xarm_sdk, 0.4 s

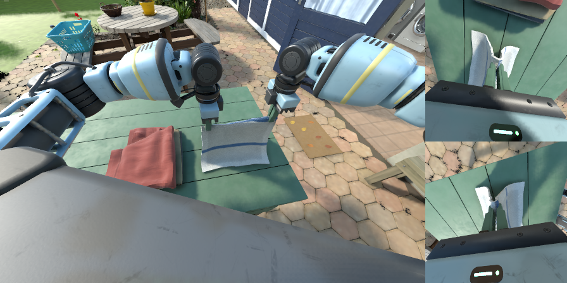R 576 -100 965, 0 -1 -100, -92 -40 0, 5. L 480 112 965, -1 1 -100, 91 41 -1, 5. Base. Head 14 55. Camera 167 17 1339, 56 14 -82, 24 -97 0
right.set_servo_cartesian([576.2, -100.4, 964.9, 179.8, -0.3, -66.6])
right.set_gripper_position(35)
left.set_servo_cartesian([479.7, 112.3, 965.5, -179.4, -0.6, 114.0])
left.set_gripper_position(36)
base.move(0.0, 0.0, 0.0)
head.move(14.0, 54.9)

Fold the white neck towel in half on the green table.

right.set_servo_cartesian([571.9, -103.6, 1017.5, 179.8, -0.3, -68.4])
right.set_gripper_position(0)
left.set_servo_cartesian([482.7, 111.8, 1018.3, -179.5, -0.6, 112.1])
left.set_gripper_position(0)
base.move(-0.1, 0.1, 0.0)
head.move(13.9, 54.9)
